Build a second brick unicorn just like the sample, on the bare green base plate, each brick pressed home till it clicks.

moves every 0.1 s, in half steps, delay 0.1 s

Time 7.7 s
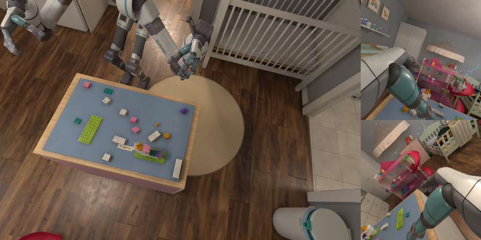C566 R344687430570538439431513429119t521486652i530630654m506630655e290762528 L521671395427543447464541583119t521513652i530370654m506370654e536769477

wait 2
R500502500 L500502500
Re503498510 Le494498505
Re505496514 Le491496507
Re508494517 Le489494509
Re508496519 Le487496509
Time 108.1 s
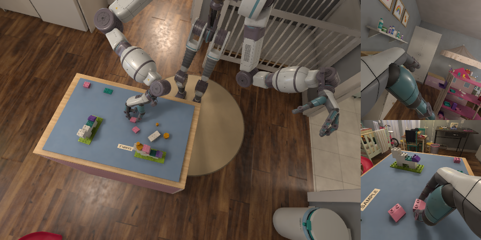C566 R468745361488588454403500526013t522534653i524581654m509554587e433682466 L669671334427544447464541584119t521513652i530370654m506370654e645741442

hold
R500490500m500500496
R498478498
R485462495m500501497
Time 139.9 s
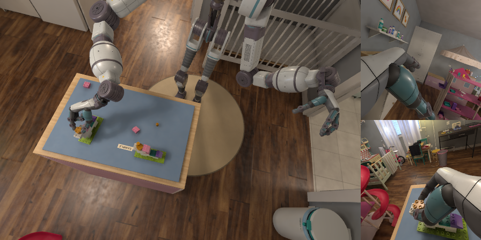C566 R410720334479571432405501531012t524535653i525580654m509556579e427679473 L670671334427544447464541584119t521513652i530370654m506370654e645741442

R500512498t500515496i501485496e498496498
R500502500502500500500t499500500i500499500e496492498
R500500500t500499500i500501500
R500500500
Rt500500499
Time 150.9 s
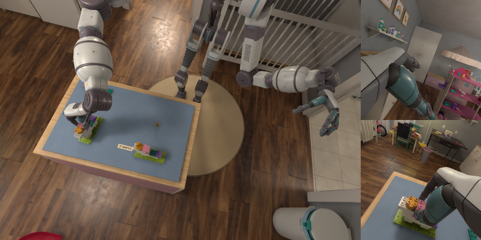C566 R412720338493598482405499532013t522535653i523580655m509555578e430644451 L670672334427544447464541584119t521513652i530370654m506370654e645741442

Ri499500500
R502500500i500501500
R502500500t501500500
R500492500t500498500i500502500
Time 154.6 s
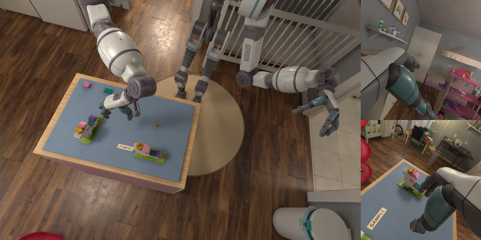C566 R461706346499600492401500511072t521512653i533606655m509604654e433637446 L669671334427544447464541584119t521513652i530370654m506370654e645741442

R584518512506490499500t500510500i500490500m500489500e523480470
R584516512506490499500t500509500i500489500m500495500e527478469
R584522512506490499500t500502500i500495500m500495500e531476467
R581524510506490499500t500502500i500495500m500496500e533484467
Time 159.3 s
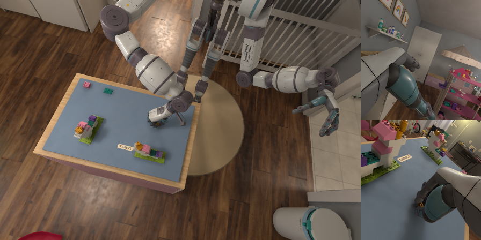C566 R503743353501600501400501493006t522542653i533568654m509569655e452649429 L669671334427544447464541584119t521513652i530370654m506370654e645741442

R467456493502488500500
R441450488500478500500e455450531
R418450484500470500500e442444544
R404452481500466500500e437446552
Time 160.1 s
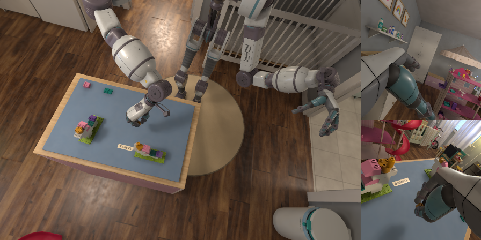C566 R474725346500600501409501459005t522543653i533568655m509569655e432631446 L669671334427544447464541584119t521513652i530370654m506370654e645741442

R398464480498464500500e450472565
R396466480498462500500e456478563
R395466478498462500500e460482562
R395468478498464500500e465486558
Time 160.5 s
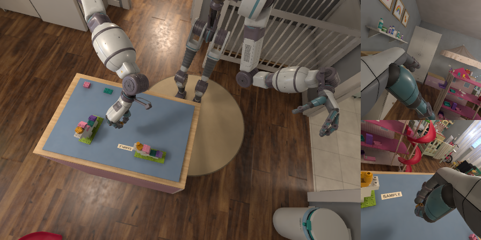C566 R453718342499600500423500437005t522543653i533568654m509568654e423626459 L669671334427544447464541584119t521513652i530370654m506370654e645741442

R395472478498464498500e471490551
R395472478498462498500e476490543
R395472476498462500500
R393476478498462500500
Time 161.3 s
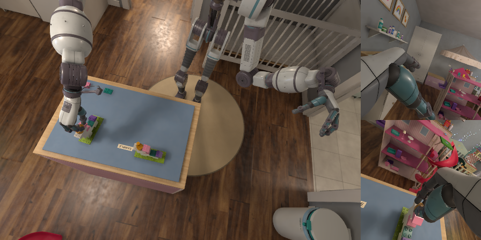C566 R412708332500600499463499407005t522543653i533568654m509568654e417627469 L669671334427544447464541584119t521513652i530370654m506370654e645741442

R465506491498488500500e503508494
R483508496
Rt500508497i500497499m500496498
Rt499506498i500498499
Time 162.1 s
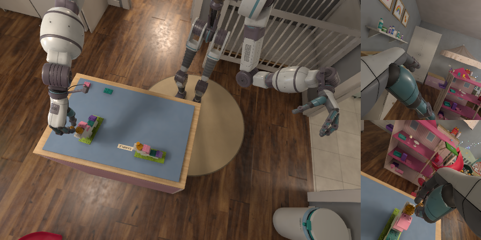C566 R406709331501600498470498404005t522542653i534568654m509569654e418628468 L669671334427544447464541584119t521513652i530370654m506370654e645741442

R508512497
R506510497
R502510500500498500500
R500512500
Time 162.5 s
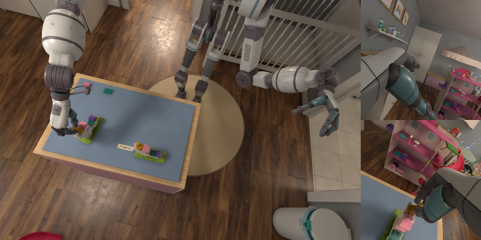C566 R407711330501600498470498404005t522542653i534568654m509569654e418629468 L669671334427544447464541584119t521513652i530370654m506370654e645741442

R500512500
R500508500
R500504498
hold
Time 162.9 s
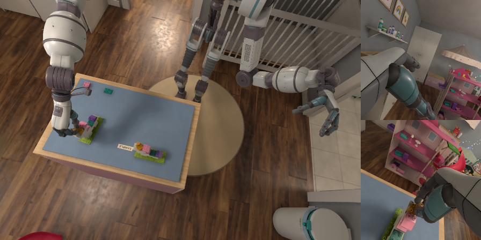C566 R407713330501600498471498404005t522542653i534568654m509569654e418630467 L669671334427544447464541584119t521513652i530370654m506370654e645741442

hold
R502502500
R502502502
R500502504
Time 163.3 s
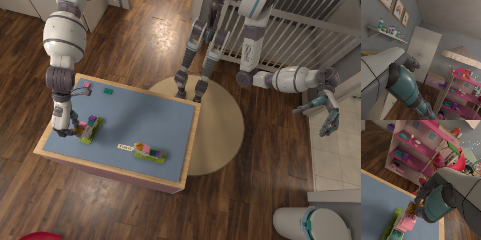C566 R408713330501600498471498404005t522542653i534568654m509568654e418630467 L669671334427544447464541584119t521513652i530370654m506370654e645741442

R498500502
R496500500t500507498
R498500498
hold
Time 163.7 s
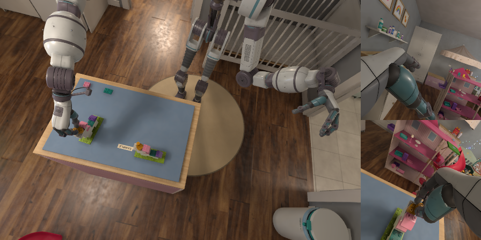C566 R407713330501600498471498404005t522543653i534568654m509569654e418630468 L669671334427544447464541584119t521513652i530370654m506370654e645741442

R500502498
R500504500
hold
hold
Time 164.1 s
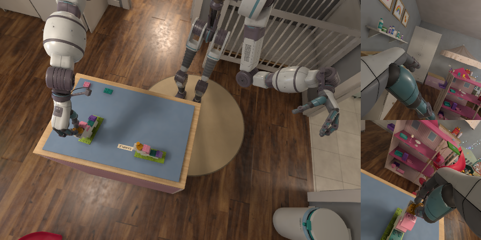C566 R407713330501600498471498404005t522543653i534568654m509569654e418630467 L669671334427544447464541584119t521513652i530370654m506370654e645741442

R500504500t500509498
Rt500510497i499497499m499495498
Rt500512496i499496499m499494497
R500506500t501513496i499495499m499493497
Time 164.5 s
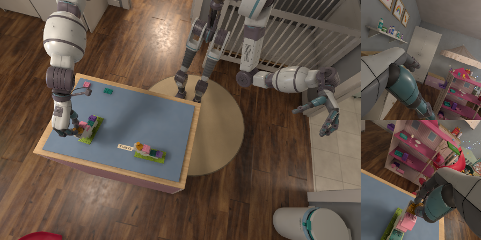C566 R407713330501600498471498404005t522543652i534568654m509569654e418631467 L669671334427544447464541584119t521513652i530370654m506370654e645741442

Rm500493497
R500508500
R500510500
R500510500
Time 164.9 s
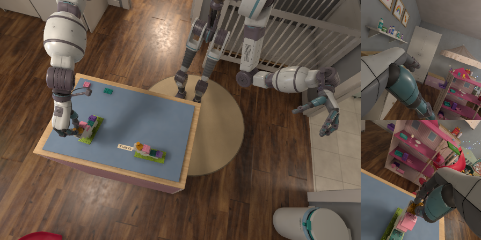C566 R407714330501600498471498404004t522544652i534568655m509568654e418631467 L669671334427544447464541584119t521513652i530370654m506370654e645741442

R500510500
hold
R500512498
R500512498502500500500
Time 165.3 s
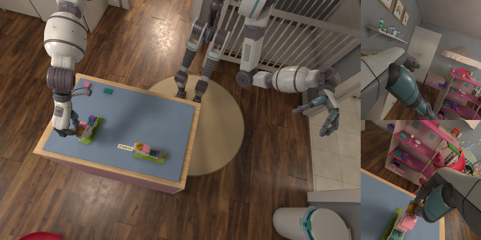C566 R407714330501600497471498404004t522544652i534568655m509568654e418631467 L670671334427544447464541584119t521513652i530370654m506370654e645741442

hold
hold
R500504500t500509498i499496499m500495498
R500498500t500503499i500499499m500498499
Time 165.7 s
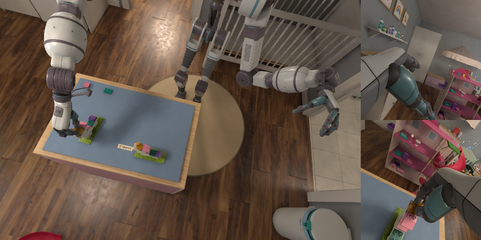C566 R407714330501600498471498404004t522544652i534568655m509568654e418631467 L670671334427544447464541584119t521513652i530370654m506370654e645741442

R500496500t500499500i500501500m499500500
Rm500501500
Ri500501500
R500496500t500499500i500501500m500501500
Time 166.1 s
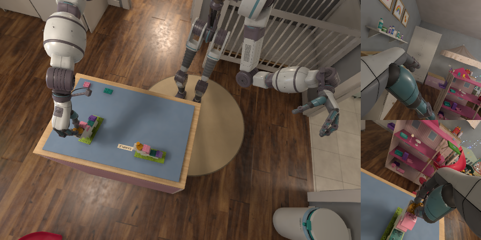C566 R407714330501600498471499404007t522542653i534569655m509570655e418631467 L669671334427544447464541584119t521513652i530370654m506370654e645741442

R500488500t500497500i500503500m500503500
R500478500t500492500i500509500m500510500
R500462500t500490500i499514499m500514499e498476504
R496450502t499488501i499514500m500513500e496472504
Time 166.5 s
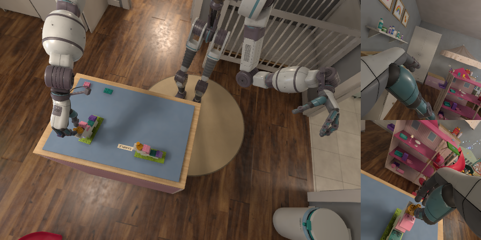C566 R407709330501600498471499404024t522535653i534578654m509580654e418629468 L669671334427544447464541584119t521513652i530370654m506370654e645741442

R477438508t499488500i500512500m500511500e493472513
R453436517502500500500t500488500i500510500m500510500e492478517
R428436523t500489500i500510500m500510500e492482519
R414440526t500489500i500510500m500510500e492490517
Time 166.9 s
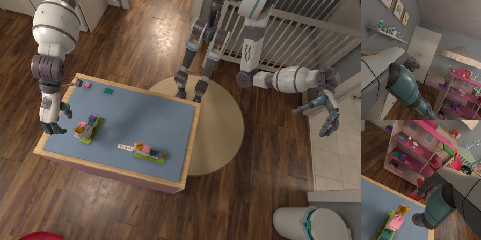C566 R399696333500600499471499404053t521520653i534594654m509594654e416623471 L670671334427544447464541584119t521513652i530370654m506370654e645741442

R418456526502500498500t500489500i500510500m500510500e495494513
R432468521t500491500i500509500m500509500e496498504
R451476515502500500500t500495500e500496500
R465484509t500499500
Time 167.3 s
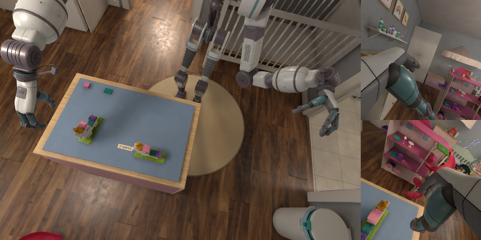C566 R384689337502600500471500404076t521509653i534605654m509605654e415623473 L669671334427544447464541584119t521513652i530370654m506370654e645741442

R482488504t500501500
hold
hold
hold
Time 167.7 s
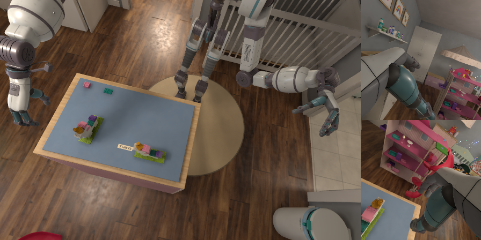C566 R382687338501600500471500404076t521510653i534606654m509606654e416622473 L669671334427544447464541584119t521513652i530370654m506370654e645741442

hold
hold
hold
hold
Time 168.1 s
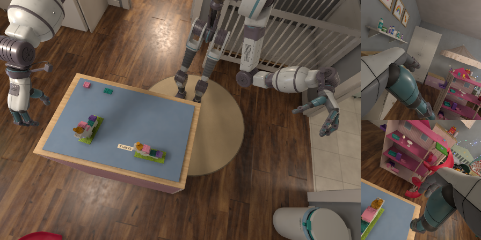C566 R382687338501600500471500404076t521510653i534606654m509606654e416622473 L669671334427544447464541584119t521513652i530370654m506370654e645741442

hold
hold
hold
hold
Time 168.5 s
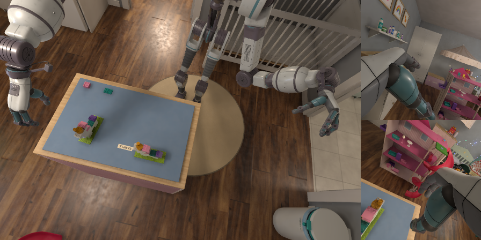C566 R382687338501600500471500404076t521510653i534606654m509606654e416622473 L669671334427544447464541584119t521513652i530370654m506370654e645741442

done
